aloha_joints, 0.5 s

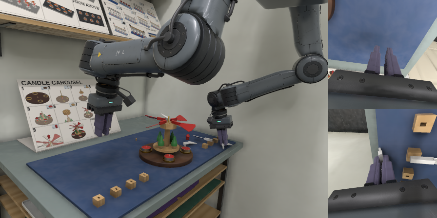R joints -21 7 -15 92 36 -83 61, 221 -269 886, -21 -15 -97, 96 15 -24, 7. L joints -1 16 -3 94 -60 -73 66, 419 254 990, 17 0 -98, 0 100 0, 15. Torso joints 718. Base. Camera -136 644 1203, 61 -77 -19, -77 -63 7
[-0.019, 0.272, -0.061, 1.640, -1.050, -1.279, 1.146, 0.16, -0.359, 0.117, -0.256, 1.598, 0.625, -1.448, 1.064, 0.07, 0.718, 0.000, 0.000, 0.000]

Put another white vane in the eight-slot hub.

[-0.019, 0.271, -0.059, 1.641, -1.053, -1.280, 1.147, 0.16, -0.372, 0.306, -0.428, 1.856, 0.690, -1.647, 1.117, 0.00, 0.718, 0.000, 0.000, 0.000]
